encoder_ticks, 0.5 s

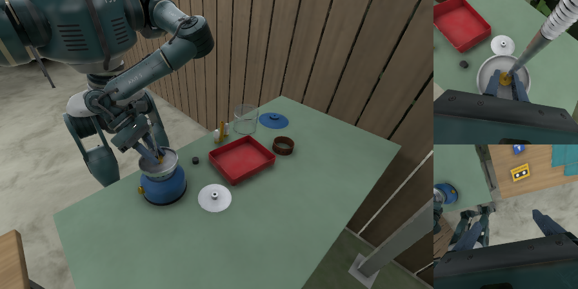R joints 154 -12 118 104 30 75 114, 323 -447 453, 0 0 -100, 0 -100 0, 110. L joints 86 -6 -115 101 54 -99 142, 407 -17 143, 58 32 -75, 49 -87 0, 25. Torso joints 437. Base. Camera 857 -179 570, -58 50 -65, 65 76 0
3795,1909,3396,3233,2389,2902,3341,110,3028,1985,735,3192,2664,924,3662,25,437,0,0,2048

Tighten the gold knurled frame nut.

3794,1909,3396,3232,2389,2902,3341,110,3143,2124,599,3405,2415,1243,3429,19,437,0,0,2048
